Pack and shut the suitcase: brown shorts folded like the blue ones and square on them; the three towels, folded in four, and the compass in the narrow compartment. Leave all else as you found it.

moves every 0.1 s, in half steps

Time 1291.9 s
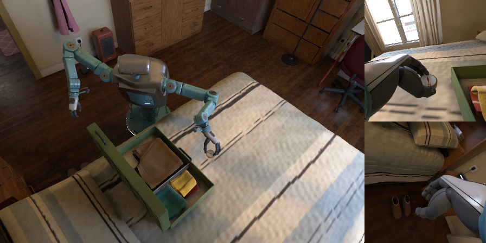C552 R337832513501600506482506402036t515521624i521572625m504572625e319760601 L566810429492583445409517539041t515482625i521429625m504424626e573795532

B554458499
B554457499
B554457499
B552458499
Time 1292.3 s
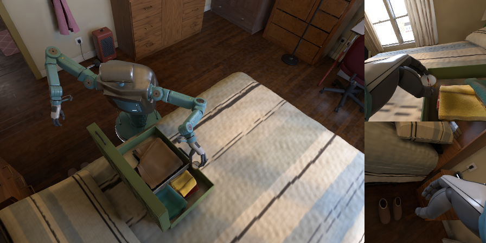C552 R313832494501600506482506402036t515521624i521572625m504572625e296760581 L543810409492583445410517539041t515482625i521429625m504424626e550795511

Li500506499 B550460499
B547463499
B543466499
B539469499
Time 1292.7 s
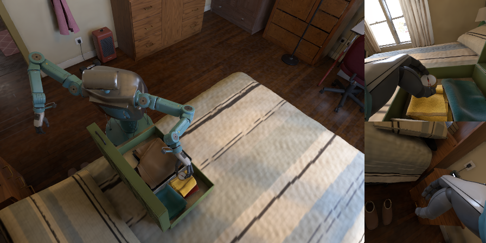C552 R291832475501600507481507402036t515521624i521572625m504572625e276760564 L520810389492583445410517539041t515482625i522429625m504423626e529795493

B534473500
B528478500
B521483500
B515488499
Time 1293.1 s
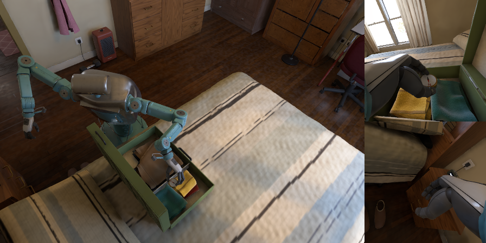C552 R280832466501600507481507402036t515521624i521572625m504572625e263760554 L510810380492583445410517539041t515482625i522429625m504423626e517795483

B508494500
hold
hold
hold
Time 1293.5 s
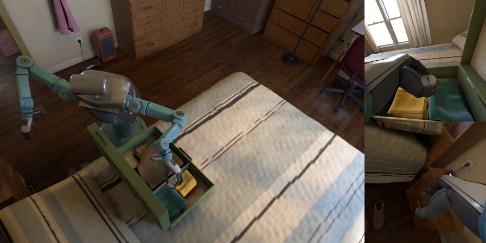C552 R279832464501600506481506402036t515521624i521572625m504572625e262760552 L508810379491583445410517539041t515482625i522429625m504423626e515795481

hold
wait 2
L500500498
L498504494
L496506492
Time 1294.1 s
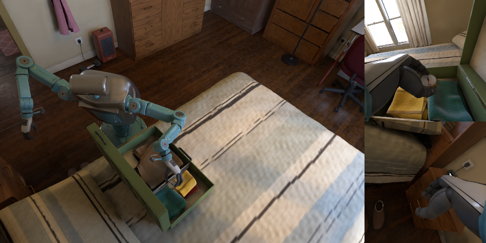C552 R279832464501600506481506402036t515521624i521572625m504572625e262760552 L508811378491583445410517539041t515482625i522429625m504423626e515796480

L496506492
L498506492
L498506490
L498506490
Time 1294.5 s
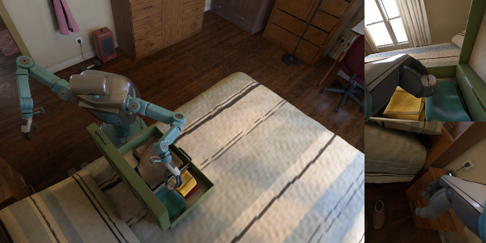C552 R279832464501600506481506402036t515521624i521572625m504572625e262760552 L507812376491583445410517540041t515482625i522429625m504423626e514798478

L498504490498502498500
L496506492
L496506492
L498506490
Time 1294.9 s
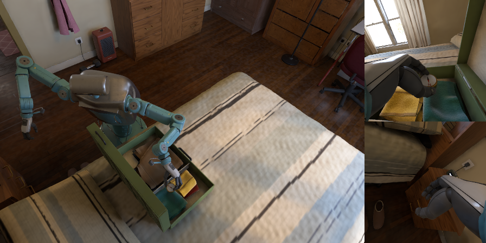C552 R279832464501600506481506402036t515521624i521572625m504572625e262760552 L506813374492583444410518540041t515482625i522429625m504423626e513799477

L498506490
L496506490
L496506490
L498506492
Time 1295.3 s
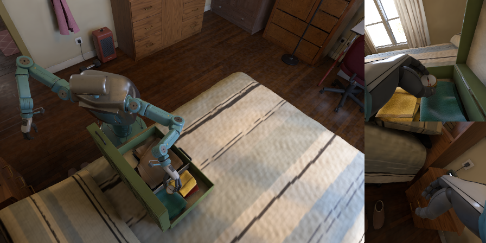C552 R279832464501600506481506402036t515521624i521572625m504572625e262760552 L506815372492583444410518540041t515482625i522429625m504423626e512802475

L498506492
L498506490
L498506490
L496506492
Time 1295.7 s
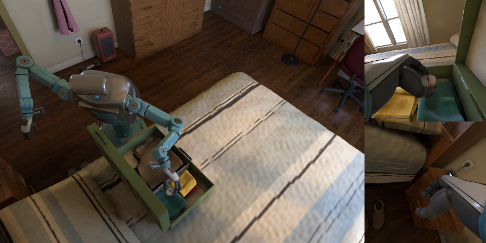C552 R279832464501600506481506402036t515521624i521572625m504572625e262760552 L506816370492583444410518540041t515482625i522429625m504423626e511803473

L496504492498502498500
L498506490
L498508492
L498508492
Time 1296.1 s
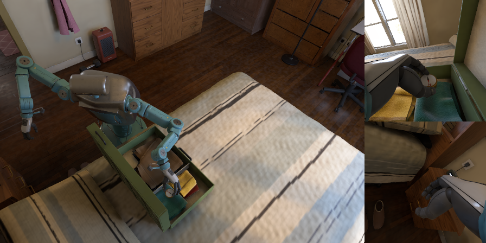C552 R279832464501600506481506402036t515521624i521572625m504572625e262760552 L505818368492582444411519541041t515482625i522429625m504423626e510805472

L498506492
L498506492
L498506492
L498508492
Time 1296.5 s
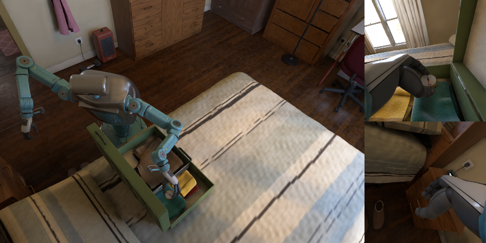C552 R279832464501600506481506402036t515521624i521572625m504572625e262760552 L505819366492582444411519541041t515482625i522429625m504423626e509806470

L498508492
L498508494
L500508496
L500510496500502498500
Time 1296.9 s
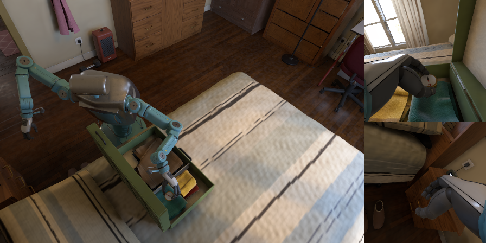C552 R279832464501600506481506402036t515521624i521572625m504572625e262760552 L505821365492582444411519541041t515482625i522429625m504423626e509807469

L500512496
L500512496
L500510496
L500510496
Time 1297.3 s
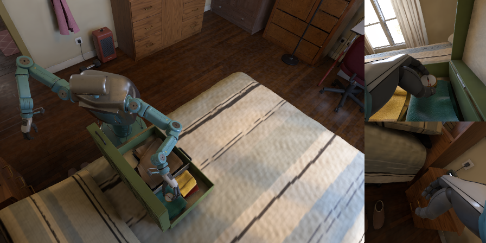C552 R279832464501600506481506402036t515521624i521572625m504572625e262760552 L505823364492582444411520542041t515482625i522429625m504423626e508808469

L498510496
L498512496
L500512496
L502510496
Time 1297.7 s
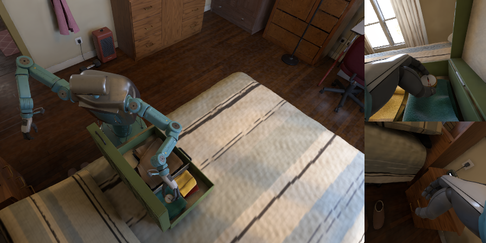C552 R279832464501600506481506402036t515521624i521572625m504572625e262760552 L505826363492582444411520542041t515482625i522429625m504423626e508809469

L500510496
L500510496
L500510496498502500500
L500510496
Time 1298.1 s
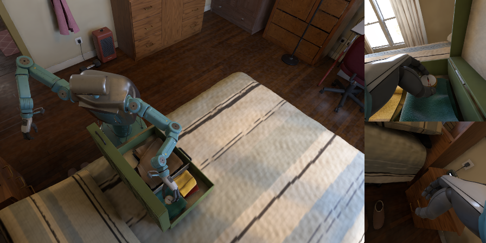C552 R279832464501600506481506402036t515521624i521572625m504572625e262760552 L505828362492582443412520542041t515482625i522429625m504423626e508810468

L500510496
L498510496500500498500
L498510496
L500510496
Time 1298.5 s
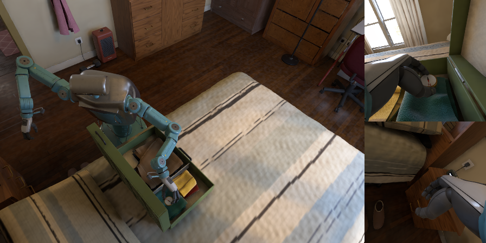C552 R279832464501600506481506402036t515521624i521572625m504572625e262760552 L505830361492582443412521542041t515482625i522429625m504423626e507811468

hold
L500502500
L500500500
hold
Lt501484497m500511496
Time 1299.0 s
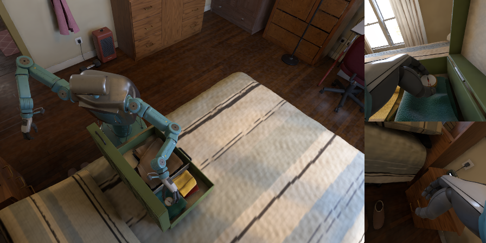C552 R279832464501600506481506402036t515521624i521572625m504572625e262760552 L505832361492582443412521542041t515482625i522429625m504423626e507812468

hold
hold
L502498500
hold
hold
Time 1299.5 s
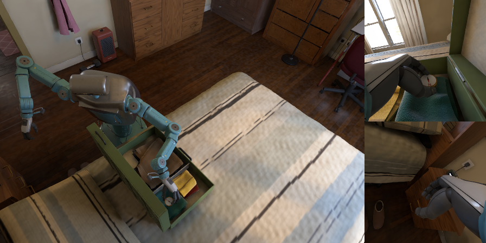C552 R279832464501600506481506402036t515521624i521572625m504572625e262760552 L505831361492582443412521542041t516482625i522429625m504424625e507812468

hold
Le504488502
L498498500e508474502
Le510468504
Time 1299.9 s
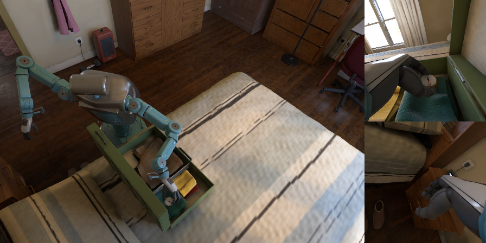C552 R279832464501600506481506402036t515521624i521572625m504572625e262760552 L505831361492582443412521542041t516482625i522429625m504424625e508809468

Le508468502
Le506472502
Le506472502
Le504474500
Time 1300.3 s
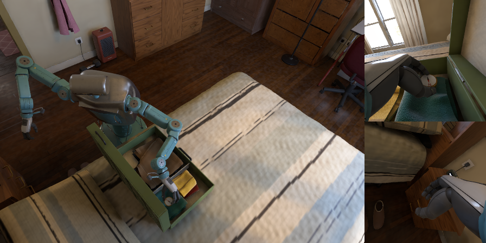C552 R279832464501600506481506402036t515521624i521572625m504572625e262760552 L505831361492582443412521542041t516482625i522429625m504424625e509803468

L502500502e504474502
Le504476504
Le502478500
Le500480496
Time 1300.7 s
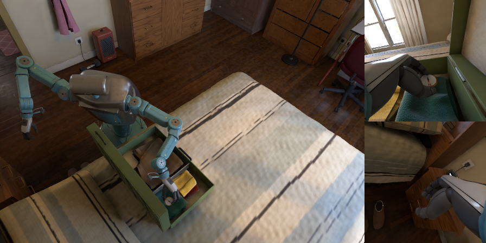C552 R279832464501600507481507402036t515521624i521572625m504572625e262760552 L505831361492582443412521542041t516482625i522429625m504424625e510798468

Le500480498
L500498500e500480500
Le500480500
Le500480500
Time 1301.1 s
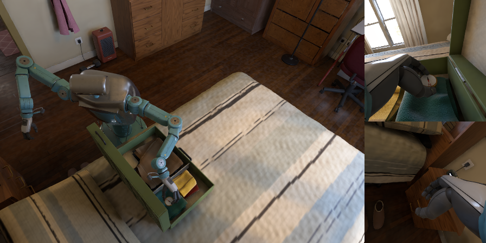C552 R279832464501600506481506402036t515521624i521572625m504572625e262760552 L505831361492582443412521542041t516482625i522429625m504424625e510794468

Le498478496
Le498478498
Le498478498
Lt499484497i499506499m501510497e498476498
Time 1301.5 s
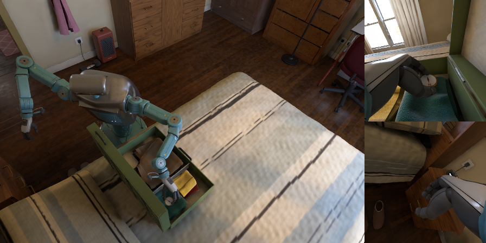C552 R279832464501600506481506402036t515521624i521572625m504572625e262760552 L505831361492582443412521542041t516482625i522429625m504424625e509789468

Le496472496
Le496472498
hold
hold
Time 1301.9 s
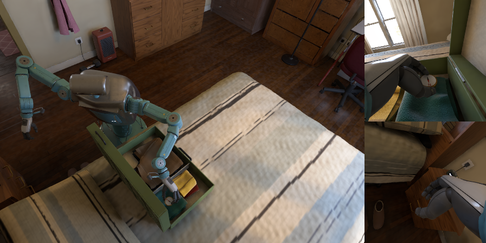C552 R279832464501600506481506402036t515521624i521572625m504572625e262760552 L505831361492582443412521542041t515482625i521429625m504424625e508784467

hold
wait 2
L500502500
L500504500
L500508500
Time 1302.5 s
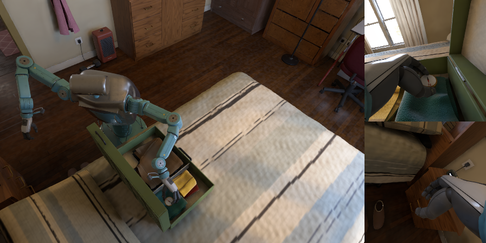C552 R279832464501600506481506402036t515521624i521572625m504572625e262760552 L505832361492582443412521542041t515482625i521429625m504424625e508784467

L500510500
L500512498
L500510498e500512498
L500510498
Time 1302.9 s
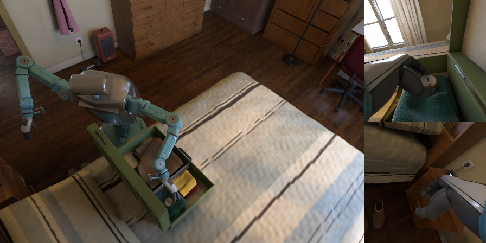C552 R279832464501600506481506402036t515521624i521572625m504572625e262760552 L505834360492582443412521542041t515482625i521429625m504424625e508786466

L502512500
L500510500
L500512500
L500512498e500512500
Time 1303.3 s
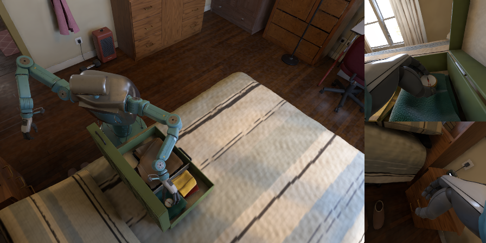C552 R279832464501600506481506402036t515521624i521572625m504572625e262760552 L505836360492582443412521542041t515482625i521429625m504424625e508787466

L500510498e500514498
L502510500e500510498
L500510500
L500512500500502500500
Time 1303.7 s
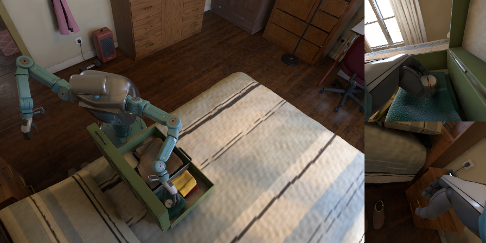C552 R279832464501600507481507402036t515521624i521572625m504572625e262760552 L505839360492582443412521542041t515482625i521429625m504424625e508789466

L500510500
L500508500
hold
hold
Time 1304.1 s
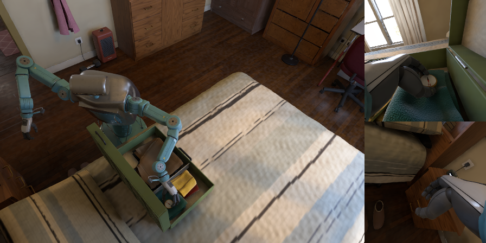C552 R279832464501600506481506402036t515521624i521572625m504572625e262760552 L505841360492582443412521543041t515482625i521429625m504424625e508789466

L500500498t500485497m501509497
Lt500493499i500502500m501504499
L500502500t500501500i500499500m500499500
hold
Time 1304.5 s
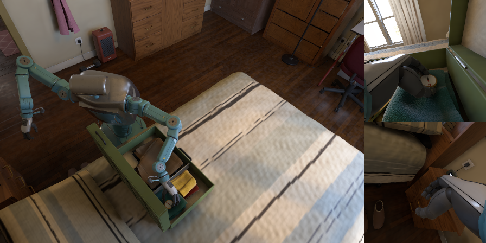C552 R279832464501600506481506402036t515521624i521572625m504572625e262760552 L505841360492582443412521543043t515483625i521429625m504422625e508789465

Lt500502500i500498500m500499500
Lt500502500i500497500m500498500
Lt500504500i500495500m500496500
Lt500509500i500488500m500491500
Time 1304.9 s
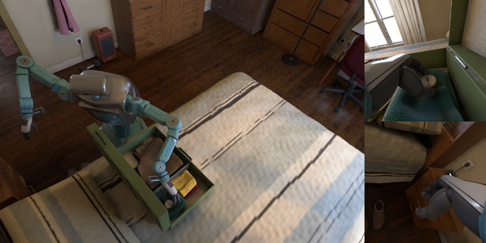C552 R279832464501600506481506402036t515521624i521572625m504572625e262760552 L505841360492582443412521543049t515486625i521424625m504419625e508789465

Lt500507500i500489500m500493500
Lm500497500
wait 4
Lt500501499
hold
hold
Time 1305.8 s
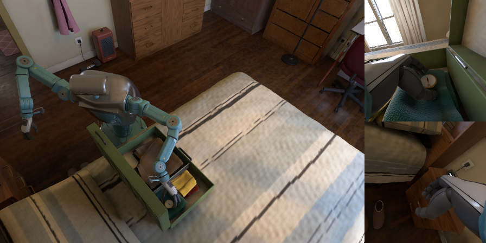C552 R279832464501600506481506402036t515521624i521572625m504572625e262760552 L505841360492582443412521543062t515492624i521415625m504414625e508789465

Lt500501500
hold
Lt500500501
L500500500500498502500
hold
L500500500500500500500
hold
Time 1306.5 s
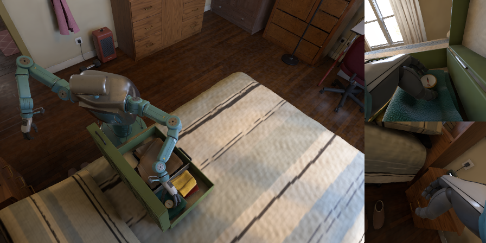C552 R279832464501600506481506402036t515521624i521572625m504572625e262760552 L505841360492582443412520542062t515492625i521415625m504414625e508789465

hold
L498486504
L496468508
L493452514
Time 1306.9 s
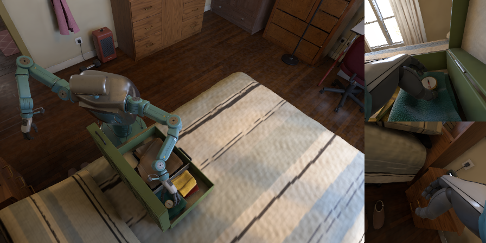C552 R279832464501600506481506402036t515521624i521572625m504572625e262760552 L504836361492582443412521543062t515492625i521415625m504414625e509789467

L493444518502502498500
L493440524508508498500
L492442532512512499500
L490442534512514497500
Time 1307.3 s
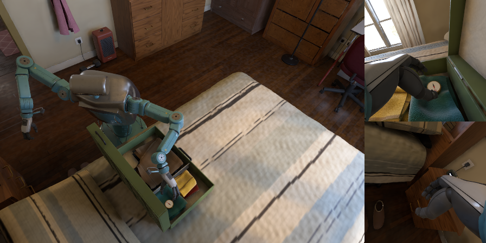C552 R279832464501600506481506402036t515521624i521572625m504572625e262760552 L503824367490585449415519549062t515492625i521415625m504414625e511788472

L490444534514514497500
L490444534514514497500
L490442534514514497500
L490444534514516497500
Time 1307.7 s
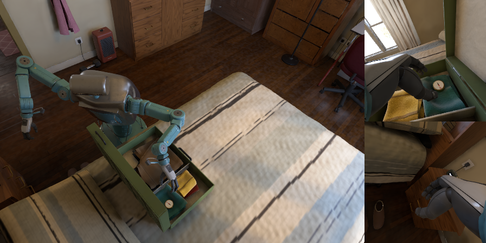C552 R279832464501600506481506402036t515521624i521572625m504572625e262760552 L501814374488590457420517558062t515492625i521415625m504414625e513788476

L490446536514516497500
L490450540512516497500
L488452543512518497500
L486454545514520495500
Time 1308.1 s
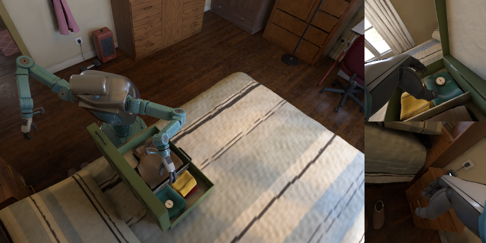C552 R279832464501600506481506402036t515521624i521572625m504572625e262760552 L498802384485594469430512570062t515492625i521415625m504414625e514787479

L486454545514520495500
L486454543512520495500
L486454543512520497500
L486454545512520495500e498496494
